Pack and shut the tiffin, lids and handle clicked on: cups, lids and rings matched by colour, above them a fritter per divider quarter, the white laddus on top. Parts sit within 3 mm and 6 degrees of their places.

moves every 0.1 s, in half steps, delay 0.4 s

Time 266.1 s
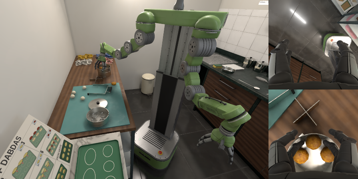C533 R411657583481593468415501552086t519449647i518551647m482538647r482464647e475598547 L612659344500600500420500561126t518574647i518426647m482426647r482574647e604617418

Rm500496500r500505500
hold
Rm500496500
Rm500496500r500504500
Rm500496500r500504500
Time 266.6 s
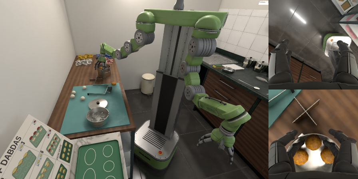C533 R411657583481593468415501552086t519449647i518551647m482537647r482465647e476598547 L612659344500600500420500561126t518574647i518426647m482426647r482574647e604617418

Rm500496500r500504500
Rm500496500r500505500
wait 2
R502496502r500504499
R502494504
R505494505
R505496505
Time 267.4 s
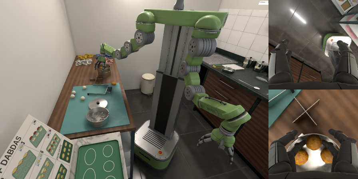C533 R411657583481593468415501552086t519449647i518551647m482533647r482470647e475598547 L612659344500600500420500561126t518574647i518426647m482426647r482574647e604617418

R502500504
R502502500
hold
R502500500
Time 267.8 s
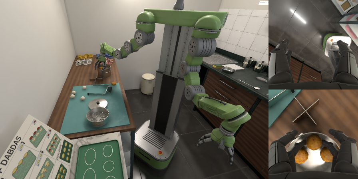C533 R411657584481593468415500552086t519449647i518551647m482533647r482471647e476597547 L612659344500600500420500561126t518574647i518426647m482426647r482574647e604617418

hold
hold
Rm500505500r500495500
Rm500506501
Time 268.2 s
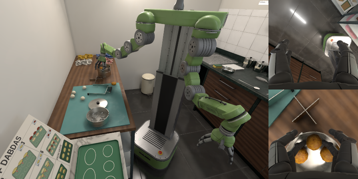C533 R411657584481593468415501552086t519449647i518551647m482532647r482471647e475597547 L612659344500600500420500561126t518574647i518426647m482426647r482574647e604617418

Rr500495501
Rm500504500r500496500
Rr500498500
hold
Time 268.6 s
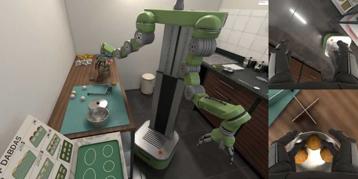C533 R411657584481593468415500552086t519449647i518551647m482535647r482468647e475597547 L612659344500600500420500561126t518574647i518426647m482426647r482574647e604617418

Rm500501499
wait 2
R502474498
R504446498500498502500
R509426493500484500500
R516426486500470498500
R520448479500464500500
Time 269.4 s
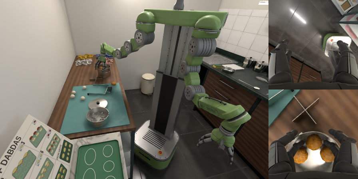C533 R411657584481593468415501552086t519449647i518551647m482540647r482465647e476597547 L612659344500600500420500561126t518574647i518426647m482426647r482574647e604617418

R525478473500462500500
R527494471500462498500
R529498470498456498500
R534504464498446500500
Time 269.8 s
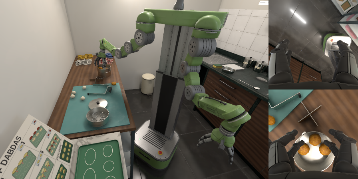C533 R414642582486593466407499537086t519449647i518551647m482540647r482464647e475596547 L612659344500600500420500561126t518574647i518426647m482426647r482574647e604617418

R541508459500434500500
R542508461500430500500
R538510465500430500500
R536514467500430500500
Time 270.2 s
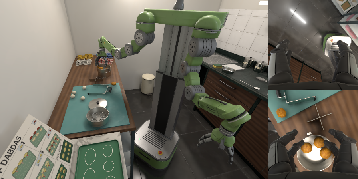C533 R419642576496593463401500511086t519449647i518551647m482540647r482464647e475594544 L612659344500600500420500561126t518574647i518426647m482426647r482574647e604617418

R534514468500430498500
R535512470500430498500
R535512470500430500500
R535514472500432500500
